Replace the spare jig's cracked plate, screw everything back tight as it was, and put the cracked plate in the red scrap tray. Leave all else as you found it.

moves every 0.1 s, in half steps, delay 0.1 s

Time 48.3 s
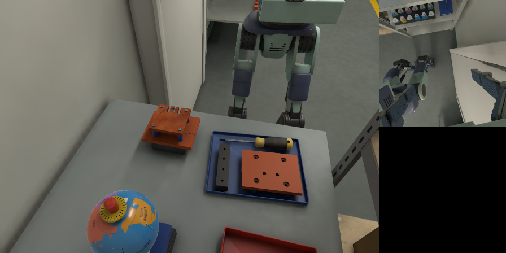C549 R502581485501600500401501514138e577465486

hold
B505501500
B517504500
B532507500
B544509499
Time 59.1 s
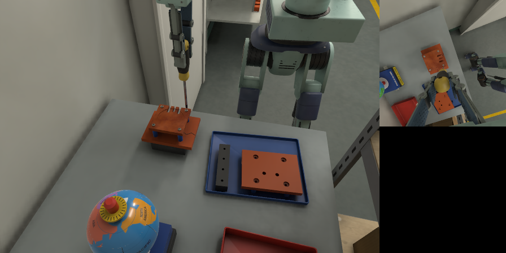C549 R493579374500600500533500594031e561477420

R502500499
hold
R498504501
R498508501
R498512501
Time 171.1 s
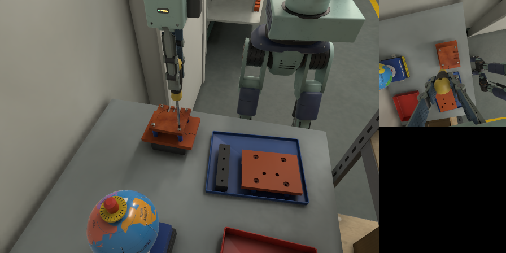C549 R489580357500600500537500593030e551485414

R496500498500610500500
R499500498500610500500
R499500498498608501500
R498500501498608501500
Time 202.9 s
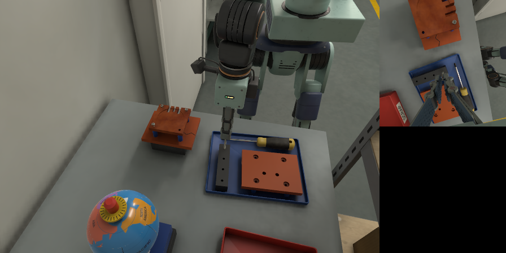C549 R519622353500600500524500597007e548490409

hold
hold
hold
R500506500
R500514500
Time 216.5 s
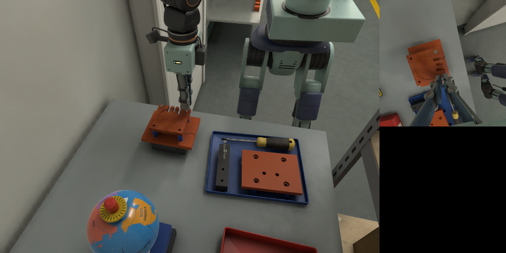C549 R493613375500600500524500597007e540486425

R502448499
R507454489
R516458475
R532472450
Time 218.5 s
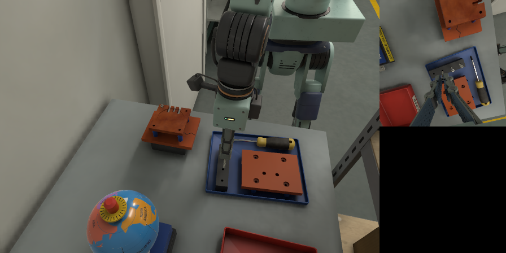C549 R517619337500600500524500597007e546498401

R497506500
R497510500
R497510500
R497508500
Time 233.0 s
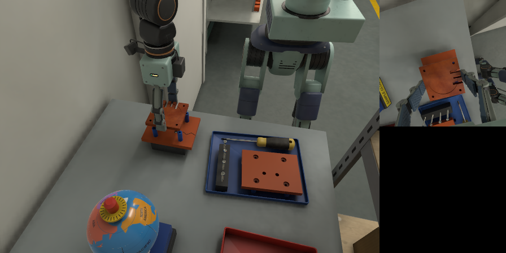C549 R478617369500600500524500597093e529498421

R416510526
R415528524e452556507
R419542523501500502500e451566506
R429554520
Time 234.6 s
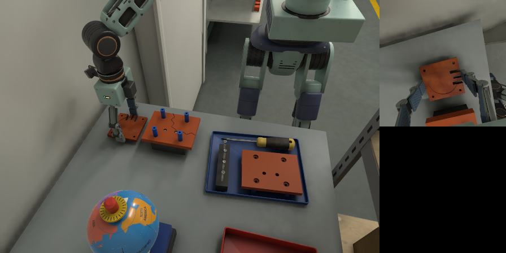C549 R447642378500600500524500597093e511529421

hold
hold
hold
hold
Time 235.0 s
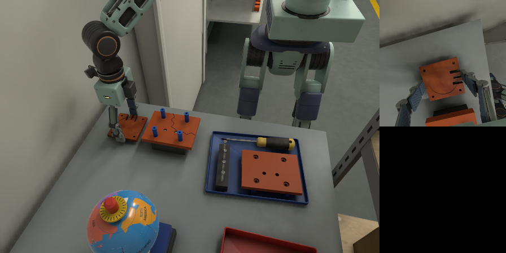C549 R447642378500600500524500597093e511529421

hold
hold
hold
hold
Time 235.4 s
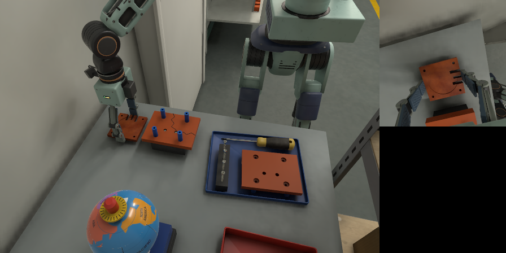C549 R447642378500600500524500597093e511529421

hold
hold
hold
hold
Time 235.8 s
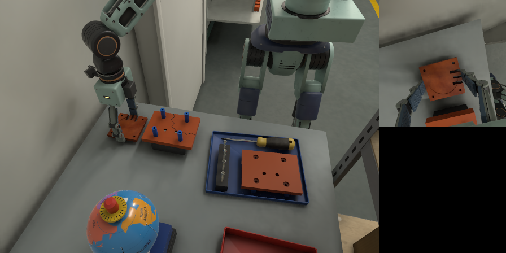C549 R447642378500600500524500597093e511529421

hold
hold
hold
hold
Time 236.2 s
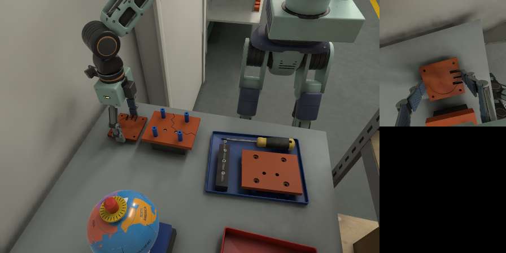C549 R447642378500600500524500597093e511529421

hold
hold
hold
hold
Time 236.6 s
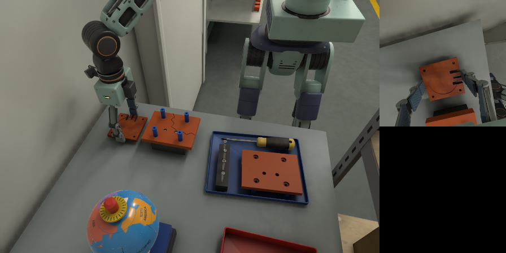C549 R447642378500600500524500597093e511529421

hold
hold
hold
hold
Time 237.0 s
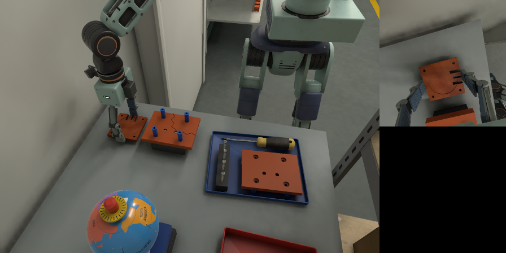C549 R447642378500600500524500597093e511529421

hold
hold
hold
hold
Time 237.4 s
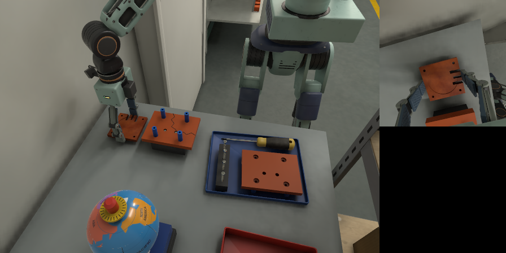C549 R447642378500600500524500597093e511529421

hold
hold
hold
hold
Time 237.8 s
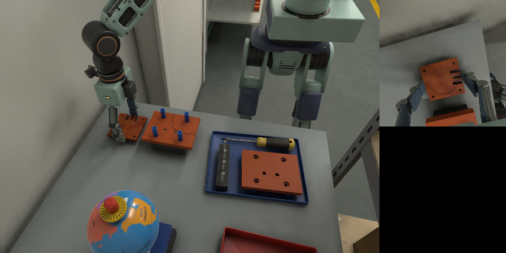C549 R447642378500600500524500597093e511529421

hold
hold
hold
hold
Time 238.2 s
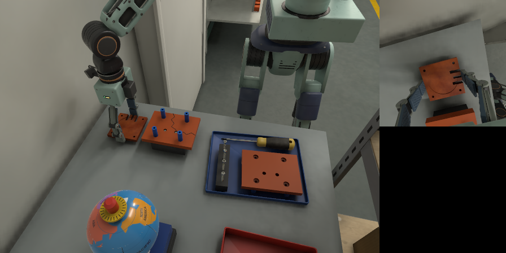C549 R447642378500600500524500597093e511529421

hold
hold
hold
hold
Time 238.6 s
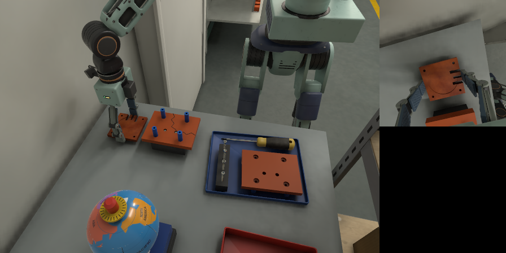C549 R447642378500600500524500597093e511529421

hold
hold
hold
hold
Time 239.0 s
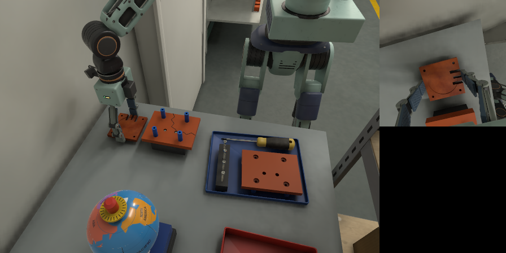C549 R447642378500600500524500597093e511529421

hold
hold
hold
R498506501
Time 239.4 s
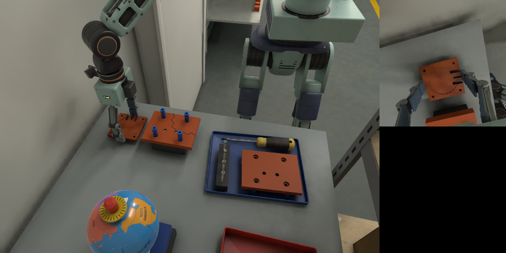C549 R447642378500600500524500597093e511529421

R500512503500502500500
R500512503
R500508500
hold
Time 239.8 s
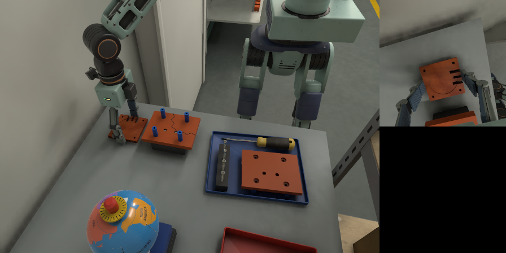C549 R447644379500600500525500597093e511530421

R500502500500500500517
R500502500
hold
hold
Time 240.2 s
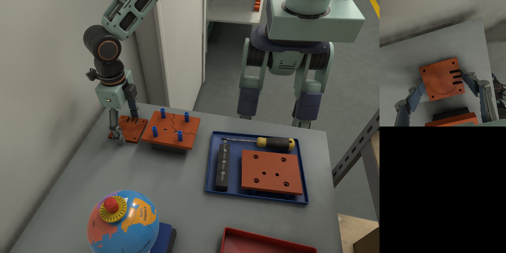C549 R447644379500600500525500597106e511531420

R500498500
R500488500
R502476499500500500460
R512458493500500500460
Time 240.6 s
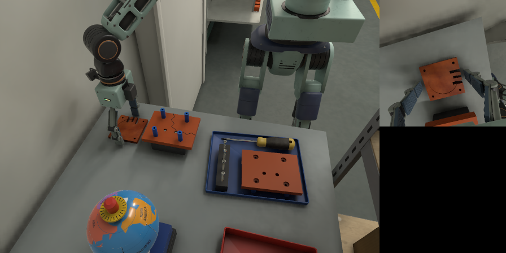C549 R447643378500600500525500597110e511529421

R525446483500500500460
R542438472500500500460
R554434462500498500460
R563434458500498500460
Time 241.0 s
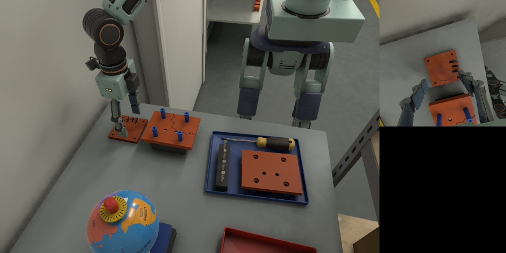C549 R454630374499600500525500597069e517516419

R565442456500500497464e535448493
R559456458e529462492
R551470465e527472489
R539488475e518486491
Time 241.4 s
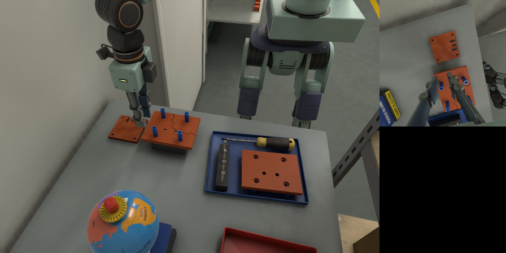C549 R467619365500600500524500597026e525506417

R523506484
R509512493500500500500
R503512498
R500506500
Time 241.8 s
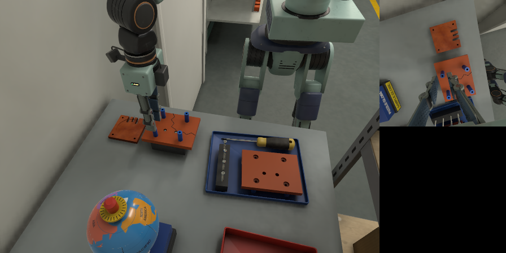C549 R472620362500600500524500597026e526506416

hold
hold
hold
hold
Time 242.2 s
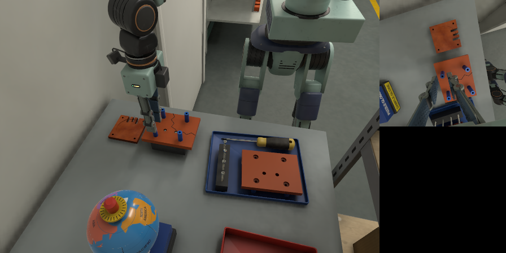C549 R472620362500600500524500597026e526506416

hold
hold
hold
hold
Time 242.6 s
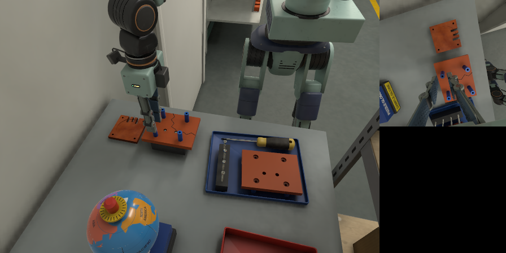C549 R472620362500600500524500597026e526506416

hold
hold
hold
hold
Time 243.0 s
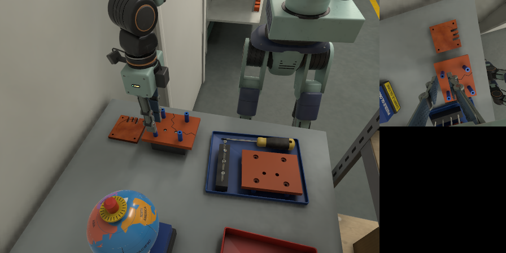C549 R472620362500600500524500597026e526506416

hold
hold
hold
hold
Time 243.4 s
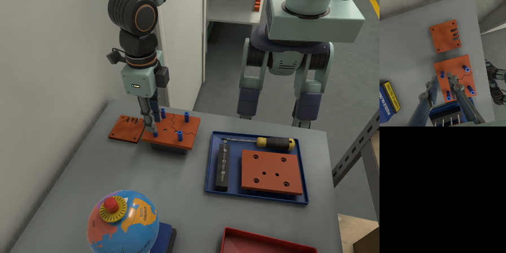C549 R472620362500600500524500597026e526506416

hold
hold
hold
hold
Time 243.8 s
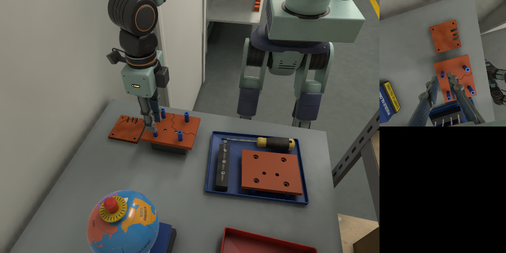C549 R472620362500600500524500597026e526506416

hold
hold
hold
hold
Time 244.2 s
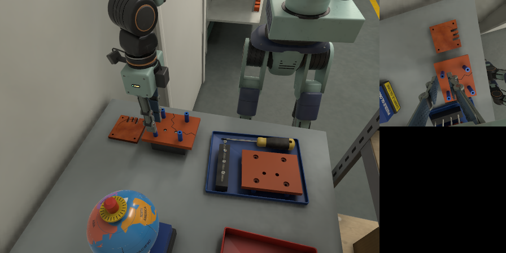C549 R472620362500600500524500597026e526506416

hold
hold
hold
R500502500
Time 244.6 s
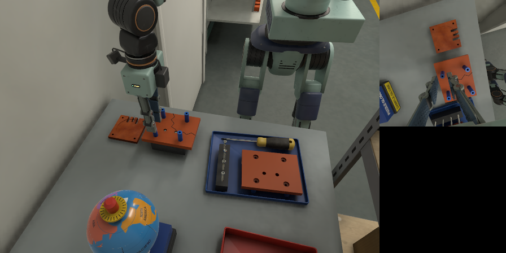C549 R472620362500600500524500597026e526506416

R497508500
R497514500
R497520500
R500522500
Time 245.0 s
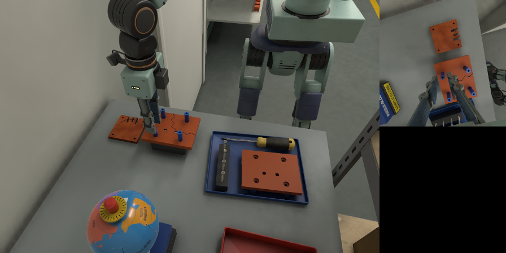C549 R471622362500600500524500597026e525508415

R500520500
R500512500
R500506500
hold
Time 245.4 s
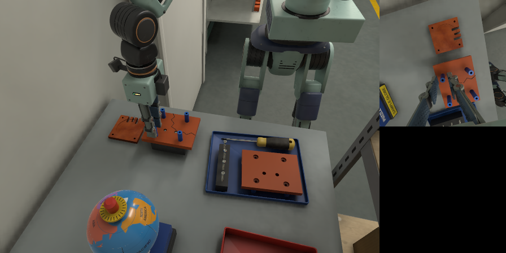C549 R471626362500600500524500597026e524509414

hold
R500500500500500500474
hold
hold
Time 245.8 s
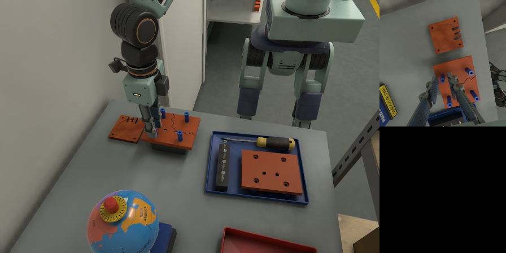C549 R471626362500600500524500597019e524509414

hold
hold
hold
hold
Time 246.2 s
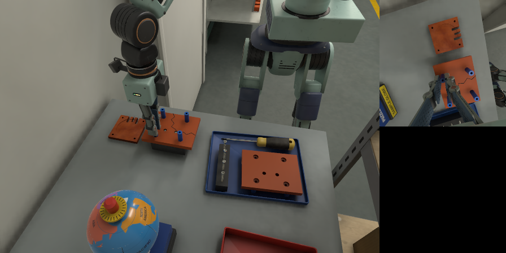C549 R471626362500600500524500597012e524509414

R500492500
R502482499
R511464494
R526448487
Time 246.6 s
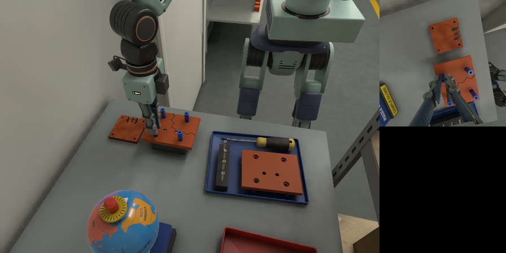C549 R472623362500600500524500597012e526507415

R551450475
R571460461
R586476455
R592488452e538474483
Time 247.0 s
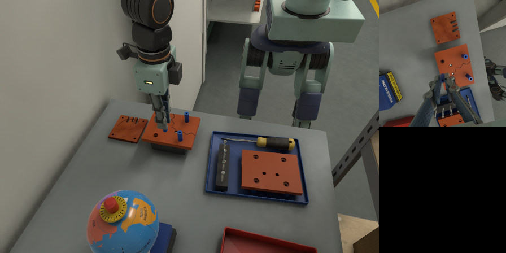C549 R484613355499600500524500597012e535498413

R594500451
R591508451
R593514450
R594518451
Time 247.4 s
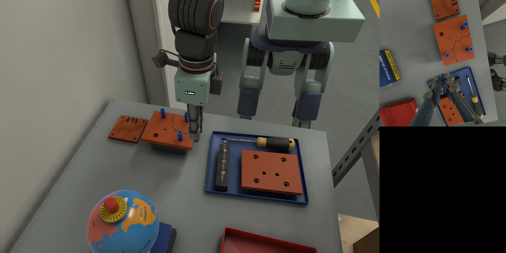C549 R505614344499600500524500597012e543495407

R591522454499500498500
R589526455
R585532456e525514467
R579538458
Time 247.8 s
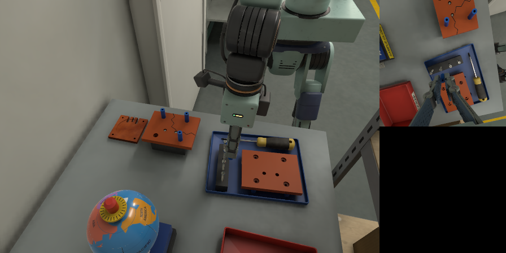C549 R525619334500600500524500597012e551497399

R558538470
R538536480
R518528491
R503516498
